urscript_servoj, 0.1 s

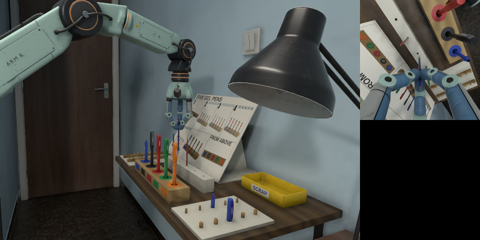R joints -3 33 60 0 76 -104, 592 36 167, -1 1 -100, -31 95 1, 1, tips 0 -8 146, 7 4 147, -7 4 146. Torso joints 155. Base. Camera 31 -698 309, 60 79 -13, 79 -61 2
servoj([-0.0596, 0.5693, 1.0471, -0.0039, 1.3346, -1.8224])
rq_move(254)
set_thumb([0.000, -0.008, 0.146])
set_index([0.007, 0.004, 0.147])
set_middle([-0.007, 0.004, 0.146])
set_torso([0.155])
set_base([0.000, 0.000, 0.0000])

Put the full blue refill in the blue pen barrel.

servoj([-0.1020, 0.4728, 1.1058, -0.0120, 1.3752, -1.7804])
rq_move(255)
set_thumb([0.000, -0.003, 0.144])
set_index([-0.001, 0.000, 0.142])
set_middle([0.000, 0.000, 0.142])
